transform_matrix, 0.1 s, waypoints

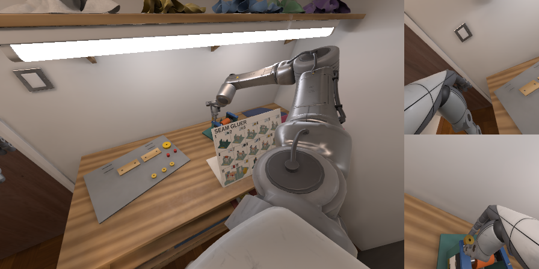R 587 -620 160, 2 -2 -100, 85 -53 3, 10, tips 15 31 134, 17 67 135, 7 48 68, -11 47 60. L 635 150 361, 0 0 -100, -100 0 0, 104, tips 9 10 133, 25 -112 135, 6 -113 135, -11 -113 131. Base. Head -44 41. Camera 116 -61 653, 54 -53 -66, -70 -72 0
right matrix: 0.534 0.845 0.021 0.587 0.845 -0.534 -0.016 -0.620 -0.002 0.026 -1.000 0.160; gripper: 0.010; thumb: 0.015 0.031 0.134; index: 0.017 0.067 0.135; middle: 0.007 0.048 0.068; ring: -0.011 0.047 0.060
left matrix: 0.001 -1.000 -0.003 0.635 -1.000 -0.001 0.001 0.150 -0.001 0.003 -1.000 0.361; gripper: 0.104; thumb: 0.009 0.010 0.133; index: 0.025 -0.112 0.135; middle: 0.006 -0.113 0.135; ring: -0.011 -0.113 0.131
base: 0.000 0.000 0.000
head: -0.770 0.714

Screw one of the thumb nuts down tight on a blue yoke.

right matrix: 0.534 0.845 0.020 0.587 0.845 -0.534 -0.015 -0.621 -0.002 0.025 -1.000 0.160; gripper: 0.001; thumb: 0.015 0.046 0.130; index: 0.018 0.054 0.131; middle: 0.007 0.047 0.069
left matrix: 0.001 -1.000 -0.002 0.635 -1.000 -0.001 0.000 0.151 0.000 0.002 -1.000 0.361
head: -0.766 0.713
